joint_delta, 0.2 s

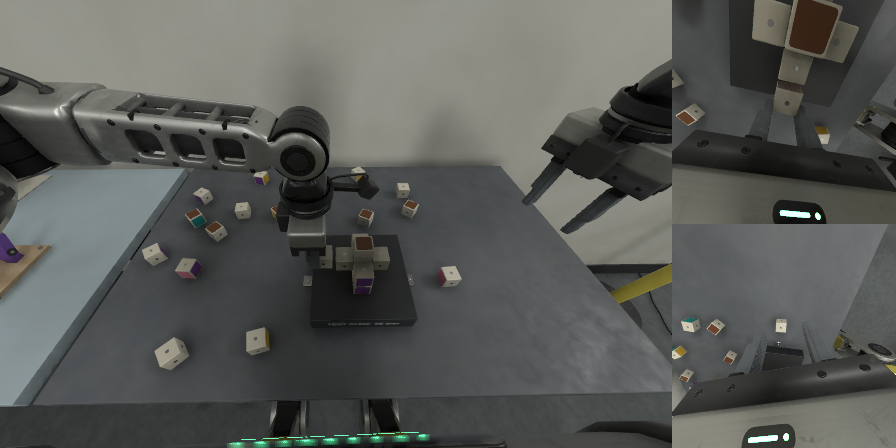R joints 123 78 -107 122 104 -100 -66, 338 -325 1011, 0 0 -100, -94 -35 0, 51. L joints 95 22 -97 114 92 -84 1, 344 29 909, 0 0 -100, -100 2 0, 30. Torso joints 373. Base. Head -2 49. Camera 118 -3 1243, 66 -2 -75, -3 -100 0

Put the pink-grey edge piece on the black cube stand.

L495500496500493504503490 B500500500
